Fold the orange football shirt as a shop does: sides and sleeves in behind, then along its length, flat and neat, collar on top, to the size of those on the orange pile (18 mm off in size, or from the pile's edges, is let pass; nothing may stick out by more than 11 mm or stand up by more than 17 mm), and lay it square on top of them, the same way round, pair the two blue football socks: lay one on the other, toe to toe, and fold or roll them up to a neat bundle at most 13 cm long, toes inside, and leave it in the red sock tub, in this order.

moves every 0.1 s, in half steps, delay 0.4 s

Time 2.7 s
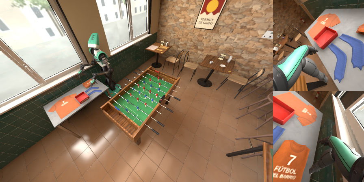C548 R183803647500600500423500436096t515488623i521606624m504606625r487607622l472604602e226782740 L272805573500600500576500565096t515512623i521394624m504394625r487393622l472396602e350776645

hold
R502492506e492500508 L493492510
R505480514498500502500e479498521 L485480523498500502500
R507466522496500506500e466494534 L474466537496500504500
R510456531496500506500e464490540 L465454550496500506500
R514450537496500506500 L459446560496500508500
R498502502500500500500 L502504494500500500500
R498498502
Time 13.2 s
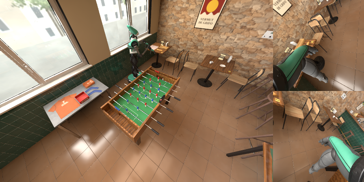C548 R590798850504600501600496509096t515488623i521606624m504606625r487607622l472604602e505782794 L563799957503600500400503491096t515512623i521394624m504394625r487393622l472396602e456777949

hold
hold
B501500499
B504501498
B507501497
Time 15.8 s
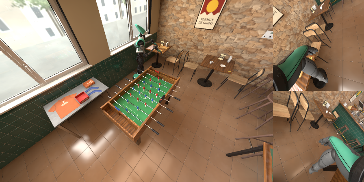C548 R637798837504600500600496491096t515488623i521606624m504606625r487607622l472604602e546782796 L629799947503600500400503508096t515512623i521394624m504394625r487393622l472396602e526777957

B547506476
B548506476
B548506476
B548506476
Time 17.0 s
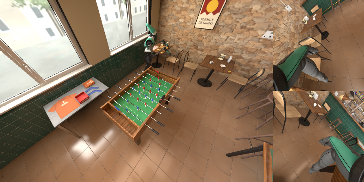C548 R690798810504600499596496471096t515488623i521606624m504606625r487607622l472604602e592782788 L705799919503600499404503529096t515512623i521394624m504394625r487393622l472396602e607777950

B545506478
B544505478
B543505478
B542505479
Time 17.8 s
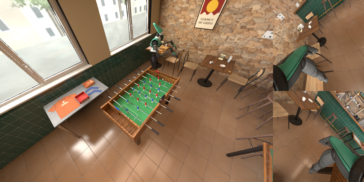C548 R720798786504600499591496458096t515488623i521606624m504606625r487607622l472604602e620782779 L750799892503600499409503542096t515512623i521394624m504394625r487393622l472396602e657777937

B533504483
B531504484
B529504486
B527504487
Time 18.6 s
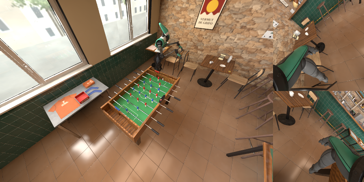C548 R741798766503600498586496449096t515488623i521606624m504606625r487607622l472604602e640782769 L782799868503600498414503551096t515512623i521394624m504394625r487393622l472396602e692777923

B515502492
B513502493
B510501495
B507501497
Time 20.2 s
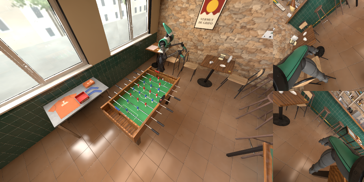C548 R754798751503600498583496444096t515488623i521606624m504606625r487607622l472604602e654782760 L801799851503600498417503556096t515512623i521394624m504394625r487393622l472396602e714777911

B531499495
B533499494
B535500494
B537500494
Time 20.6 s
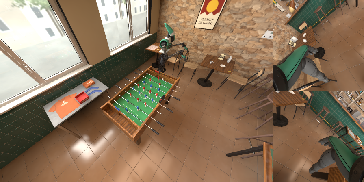C548 R761798745503600498582496443096t515488623i521606624m504606625r487607622l472604602e662782755 L809799844503600498418504557096t515512623i521394624m504394625r487393622l472396602e724777905

B539500493
B541500493
B543500493
B544499492
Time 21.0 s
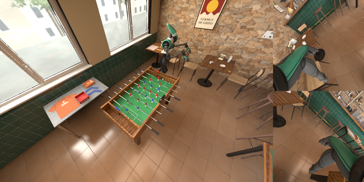C548 R772798734503600498581496441096t515488623i521606624m504606625r487607622l472604602e672782746 L821799833503600498419503558096t515512623i521394624m504394625r487393622l472396602e737777895

B545499492
B546500492
B547500492
B547500492
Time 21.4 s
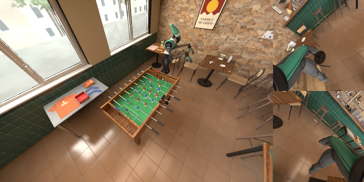C548 R784798722503600498580496440096t515488623i521606624m504606625r487607622l472604602e685782735 L836799820503600498420503560096t515512623i521394624m504394625r487393622l472396602e754777883

B547500492
B547500492
B548499492
B548499492
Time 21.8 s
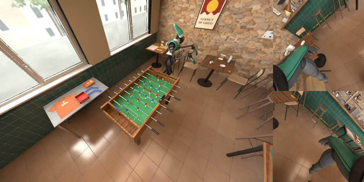C548 R798798708503600498578496438096t515488623i521606624m504606625r487607622l472604602e699782723 L852799804503600498422503562096t515512623i521394624m504394625r487393622l472396602e771777869

B547500492
B545500492
B544500492
B543500493
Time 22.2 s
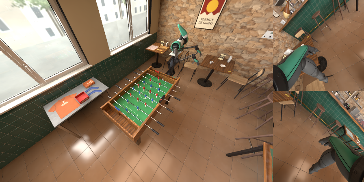C548 R811798693503600498577496436096t515488623i521606624m504606625r487607622l472604602e713782711 L868799788503600498423503564096t515512623i521394624m504394625r487393622l472396602e789777855

B542500493
B541499493
B539499493
B537500494
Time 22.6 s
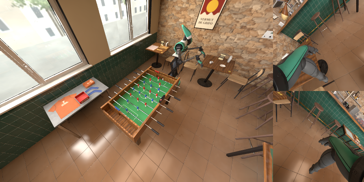C548 R824798678503600498575496434096t515488623i521606624m504606625r487607622l472604602e726782699 L883799771502600498425503566096t515512623i521394624m504394625r487393622l472396602e805777841

B535500494
B532500494
B529500495
B527500496
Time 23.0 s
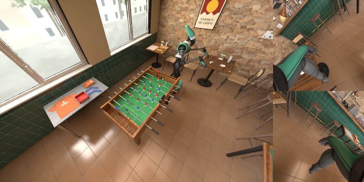C548 R835798665503600498574496433096t515488623i521606624m504606625r487607622l472604602e737782688 L896799757502600498426503567096t515512623i521394624m504394625r487393622l472396602e819777828

B525500496
B522500496
B518500497
B515500498
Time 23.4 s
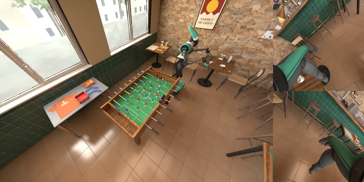C548 R844798654503600498573496431096t515488623i521606624m504606625r487607622l472604602e746782679 L905799746502600498427503568096t515512623i521394624m504394625r487393622l472396602e829777819

B512500498
B509500498
B506500499
hold
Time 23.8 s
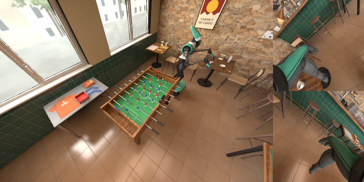C548 R849798647503600498572496431096t515488623i521606624m504606625r487607622l472604602e751782674 L912799738502600498428503569096t515512623i521394624m504394625r487393622l472396602e836777812

B502500499
B504501496
B508502493
B512503491
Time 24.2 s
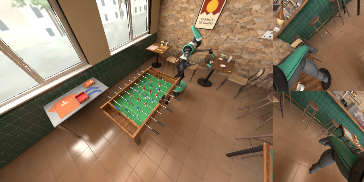C548 R851798645503600498572496430096t515488623i521606624m504606625r487607622l472604602e753782672 L914799735502600498428503569096t515512623i521394624m504394625r487393622l472396602e838777810

B516503488
B520504485
B523505482
B526506480
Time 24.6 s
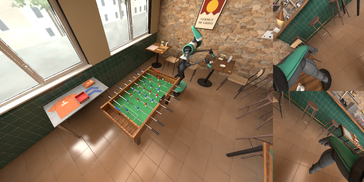C548 R851797643503600497571496429096t515488623i521606624m504606625r487607622l472604602e754782671 L915799732503600497429504570096t515512623i521394624m504394625r487393622l472396602e842777807

B528507478
B531507476
B534508473
B537508471
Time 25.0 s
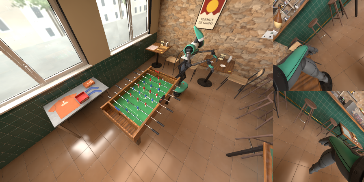C548 R854798634503600497567496426096t515488623i521606624m504606625r487607622l472604602e759782667 L923799720502600497432503574096t515512623i521394624m504394625r487393622l472396602e854777799

B540509469
B542509468
B543509467
B544509466
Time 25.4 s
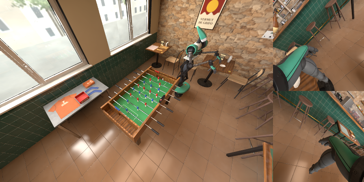C548 R858798621503600497562496421096t515488623i521606624m504606625r487607622l472604602e766782660 L933799702502600497438504579096t515512623i521394624m504394625r487393622l472396602e871777784

B546510464
B547510463
B547510463
B547510464
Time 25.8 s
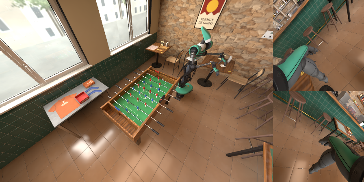C548 R862798604502600497554496416096t515488623i521606624m504606625r487607622l472604602e773782651 L944799677502600497446503584096t515512623i521394624m504394625r487393622l472396602e890777764

B547510464
B547510463
B547510463
B546509465
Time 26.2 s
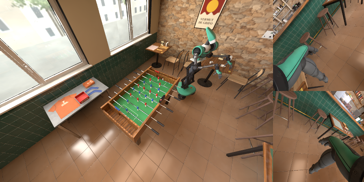C548 R864798584502600497544496410096t515488623i521606624m504606625r487607622l472604602e781782641 L953799647501600497456503590096t515512623i521394624m504394625r487393622l472396602e909777740

B544509466
B542509467
B541509468
B539508470
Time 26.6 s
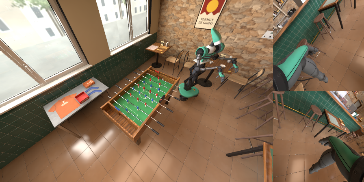C548 R863798564502600496534496406096t515488623i521606624m504606625r487607622l472604602e787782629 L959799617501600497466503594096t515512623i521394624m504394625r487393622l472396602e926777715

B537508471
B534508473
B531507476
B528506478
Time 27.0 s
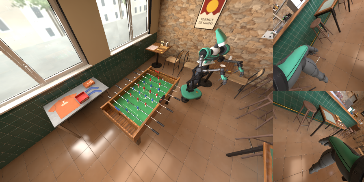C548 R861798546501600496525496403096t515488623i521606624m504606625r487607622l472604602e792782619 L962799590501600497475503597096t515512623i521394624m504394625r487393622l472396602e938777690

B525506480
B522505483
B519504486
B515504488
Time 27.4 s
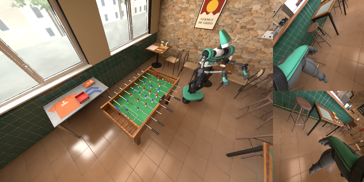C548 R858798533501600496518496402096t515488623i521606624m504606625r487607622l472604602e794782612 L962799570501600497482503598096t515512623i521394624m504394625r487393622l472396602e944777675

B511503491
B508502494
hold
hold
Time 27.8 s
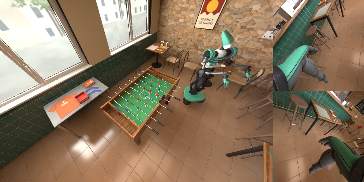C548 R855798523501600496512496401096t515488623i521606624m504606625r487607622l472604602e796782605 L961799554500600497487503599096t515512623i521394624m504394625r487393622l472396602e949777659

hold
hold
hold
hold
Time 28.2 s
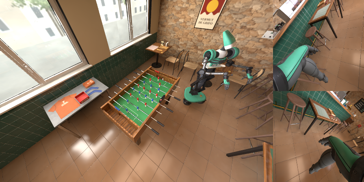C548 R855798520501600496511496401096t515488623i521606624m504606625r487607622l472604602e796782604 L961799549500600497489503599096t515512623i521394624m504394625r487393622l472396602e950777656

hold
B502500499
B504500497
B508500495
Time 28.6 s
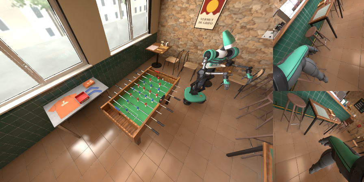C548 R854798521501600496511496401096t515488623i521606624m504606625r487607622l472604602e796782604 L961799550500600497489503599096t515512623i521394624m504394625r487393622l472396602e950777656

B511500493
B514500490
B516500488
B520500487
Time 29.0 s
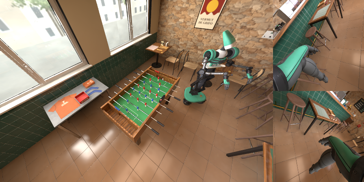C548 R854798520501600496510496401096t515488623i521606624m504606625r487607622l472604602e796782603 L960799549500600496489504599096t515512623i521394624m504394625r487393622l472396602e950777654

B522500485
B525500483
B527499481
B530499479
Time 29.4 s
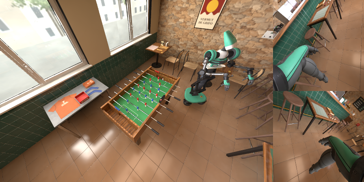C548 R851798513501600496507496400096t515488623i521606624m504606625r487607622l472604602e795782598 L958799539500600497492503600096t515512623i521394624m504394625r487393622l472396602e951777644

B533500477
B535500476
B537499475
B539499474
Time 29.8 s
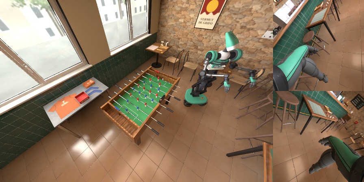C548 R845798503500600496502496400096t515488623i521606624m504606625r487607622l472604602e794782590 L953799523500600497498503600096t515512623i521394624m504394625r487393622l472396602e952777627

B540499473
B542499471
B543499470
B545499469
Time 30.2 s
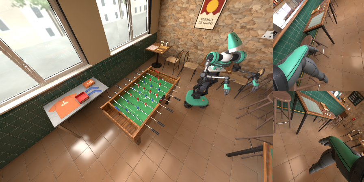C548 R836798489500600496495496400096t515488623i521606624m504606625r487607622l472604602e791782579 L946799501500600497505503600096t515512623i521394624m504394625r487393622l472396602e952777604

B546499469
B547499468
B547499467
B548499467
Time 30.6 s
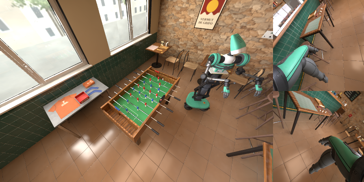C548 R824798473500600496486496401096t515488623i521606624m504606625r487607622l472604602e787782567 L934799476500600497514503599096t515512623i521394624m504394625r487393622l472396602e950777578

B548499467
B548499467
B548499467
B548499467
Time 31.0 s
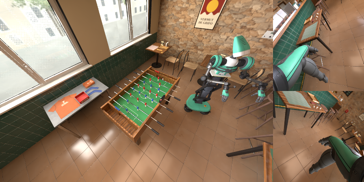C548 R809798457499600496477496403096t515488623i521606624m504606625r487607622l472604602e782782554 L919799449499600497523503597096t515512623i521394624m504394625r487393622l472396602e944777548

B547499468
B546499468
B546499469
B545499469
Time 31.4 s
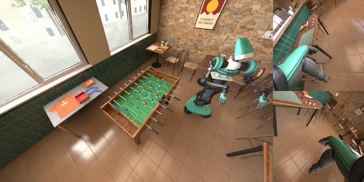C548 R793798442499600496467496406096t515488623i521606624m504606625r487607622l472604602e775782541 L901799423499600497533503594096t515512623i521394624m504394625r487393622l472396602e936777520

B544499470
B542499471
B540499473
B538499474
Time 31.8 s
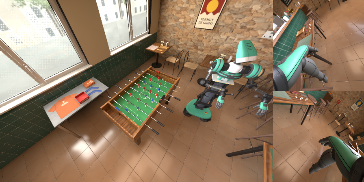C548 R775798429499600496458496409096t515488623i521606624m504606625r487607622l472604602e767782530 L881799400499600497541503591096t515512623i521394624m504394625r487393622l472396602e925777493

B537500475
B535500476
B532500478
B530499479
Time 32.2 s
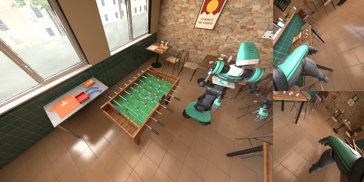C548 R758798419498600497451496413096t515488623i521606624m504606625r487607622l472604602e759782520 L862799381498600497549503587096t515512623i521394624m504394625r487393622l472396602e914777471

B527499481
B525500483
B522500485
B519500487
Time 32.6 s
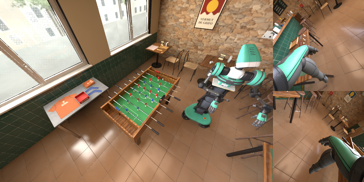C548 R744798412498600497445496417096t515488623i521606624m504606625r487607622l472604602e752782513 L845799367498600497555503583096t515512623i521394624m504394625r487393622l472396602e903777453

B516500489
B514500490
B511500492
B507500495
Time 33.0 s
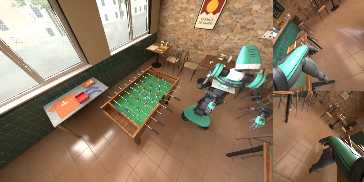C548 R734798408498600497441496420096t515488623i521606624m504606625r487607622l472604602e747782509 L832799357498600497559503581096t515512623i521394624m504394625r487393622l472396602e895777442

B504500497
hold
B502500500
B503500501
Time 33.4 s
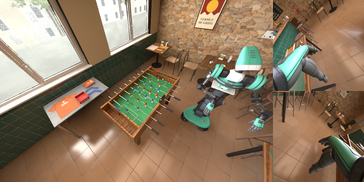C548 R728798406498600497439496421096t515488623i521606624m504606625r487607622l472604602e745782506 L825799353498600497561503579096t515512623i521394624m504394625r487393622l472396602e891777436

B504500500
B506500500
B508500500
B510500500
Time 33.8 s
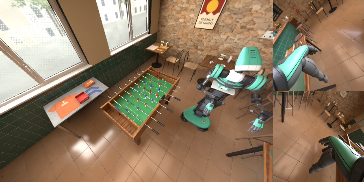C548 R728798406498600497438496421096t515488623i521606624m504606625r487607622l472604602e744782506 L824799352498600497561503579096t515512623i521394624m504394625r487393622l472396602e891777435

B511500500
B512500500
B514500500
B516500500
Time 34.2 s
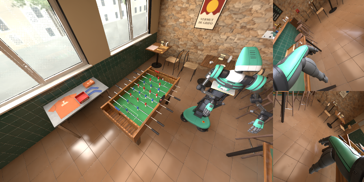C548 R726798403498600497438496421096t515488623i521606624m504606625r487607622l472604602e742782503 L822799350498600497561503579096t515512623i521394624m504394625r487393622l472396602e889777433

B518500500
B519500500
B520500499
B522500499
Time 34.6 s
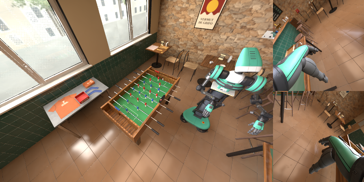C548 R723798399498600497438496421096t515488623i521606624m504606625r487607622l472604602e738782499 L819799346498600497561503579096t515512623i521394624m504394625r487393622l472396602e885777428

B524500500
B525500500
B526500500
B528500500
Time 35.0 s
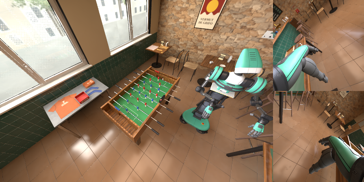C548 R717798392498600497438496421096t515488623i521606624m504606625r487607622l472604602e733782492 L814799339498600497562503579096t515512623i521394624m504394625r487393622l472396602e879777421

B530500500
B531500500
B532500500
B533500500
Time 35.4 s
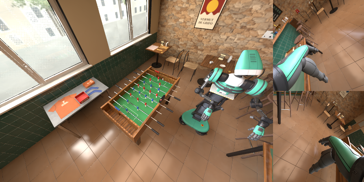C548 R710798384498600497438496421096t515488623i521606624m504606625r487607622l472604602e726782483 L807799330498600497562503579096t515512623i521394624m504394625r487393622l472396602e872777412

B534500499
B535500499
B537500500
B538500500
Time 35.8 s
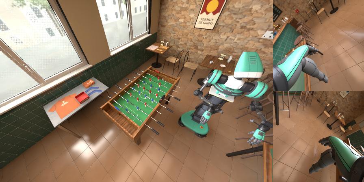C548 R703798375498600497438496421096t515488623i521606624m504606625r487607622l472604602e720782475 L799799321498600497562503579096t515512623i521394624m504394625r487393622l472396602e866777404

B539500500
B540500500
B541500500
B542500499
